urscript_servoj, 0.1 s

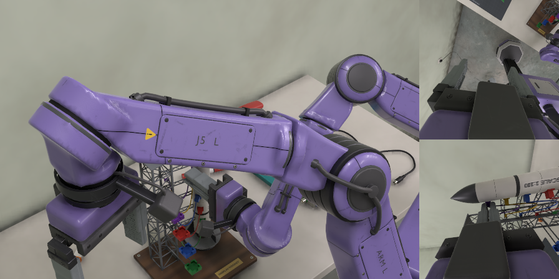R joints 117 -10 54 99 -7 123 -2, 558 48 254, 98 -21 0, 0 0 -100, 7. L joints 160 -7 -65 62 84 -149 7, 368 470 562, 0 0 -100, 0 -100 0, 94. Torso joints 730. Camera 11 765 1132, 44 -62 -65, -82 -57 -1
servoj([2.0502, -0.1736, 0.9500, 1.7310, -0.1265, 2.1488, -0.0327]) # right
rq_move(237) # right
servoj([2.7897, -0.1204, -1.1316, 1.0867, 1.4696, -2.6032, 0.1309]) # left
rq_move(0) # left
set_torso([0.730])

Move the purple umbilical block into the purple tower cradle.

servoj([2.0475, -0.1769, 0.9519, 1.7243, -0.1248, 2.1463, -0.0343]) # right
rq_move(255) # right
servoj([2.7892, -0.1195, -1.1312, 1.0854, 1.4698, -2.6037, 0.1317]) # left
